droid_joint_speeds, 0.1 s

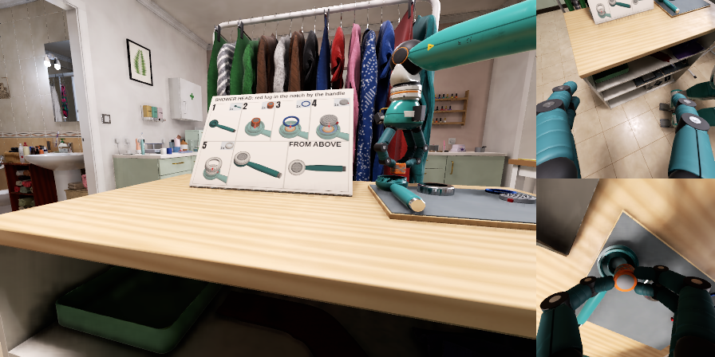R joints -40 94 62 81 -80 90 -79, 332 -658 925, 1 0 -100, -41 -91 -1, 23, tips 0 -22 129, 12 18 131, -12 18 131. L joints 76 70 -10 99 -64 90 -127, 505 188 1088, 10 -75 -66, -100 -7 -6, 126, tips 0 75 145, 12 -74 147, -12 -74 147. Torso joints 399. Base. Head -45 9. Camera 163 -66 984, 70 -70 -16, -71 -71 0

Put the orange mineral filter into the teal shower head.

[-0.01, 0.00, -0.08, 0.09, 0.02, -0.10, 0.08, 0.93, 0.000, 0.000, 0.000, 0.000, 0.000, 0.000, 0.000, 0.000, 0.000, 0.00, 0.00, 0.00, 0.00, 0.00, 0.00, 0.00, 0.00, 0.000, 0.000, 0.000, 0.000, 0.000, 0.000, 0.000, 0.000, 0.000, 0.000, 0.000, 0.000, 0.00, 0.00, 0.00]
